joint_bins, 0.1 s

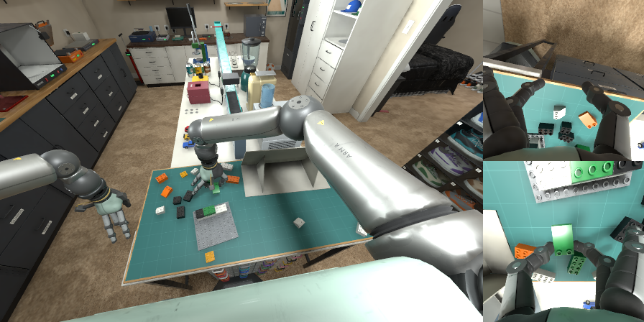R joints 91 -2 -112 73 -70 6 72, 536 48 74, 0 -1 -100, -8 100 -1, 25, tips 0 -22 144, 23 95 135, 0 21 146, -23 97 134. L joints 99 65 -123 104 -64 -2 -44, 463 410 63, 0 0 -100, 99 16 0, 60, tips 0 40 145, 23 -102 129, 0 -38 146, -23 -102 129. Torso joints 853. Base. Camera 133 -9 696, 64 -10 -76, -15 -99 0

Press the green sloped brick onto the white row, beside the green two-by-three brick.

132 130 127 138 130 129 107 20 128 128 128 128 126 129 128 128 128 128 127 129 128 128 128 128 128 128 128 122 128 128 128 128 128 128 128 128 128 128 128 128 128 128 128 128
